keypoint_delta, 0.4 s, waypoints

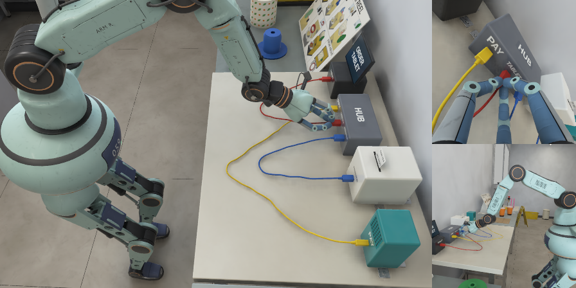R 290 755 690, 85 51 -10, 11 -36 -93, 3, tips 0 -10 146, 5 3 145, -10 6 147. Base. Camera 812, -4 78 63, 100 5 0

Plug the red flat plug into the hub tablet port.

R496502501503493495502496504t500505498i498499499m508496497 B501500500
